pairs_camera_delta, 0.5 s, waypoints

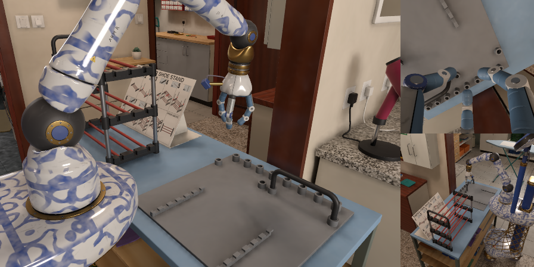R 94 -39 924, -8 88 46, 33 -42 85, 38, tips 0 -27 147, 23 14 146, -23 13 146. Base. Camera 1366, 2 -92 -40

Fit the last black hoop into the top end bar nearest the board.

position x=+160 y=+108 z=-51 rotation rx=-4.9 ry=+23.8 rz=+7.9 grip=-1 thumb thumb_x=+0 thumb_y=+0 thumb_z=+0 index index_x=+0 index_y=+0 index_z=+1 middle middle_x=+0 middle_y=+0 middle_z=+1 | base forward=+0 left=+0 turn_left=+0.0
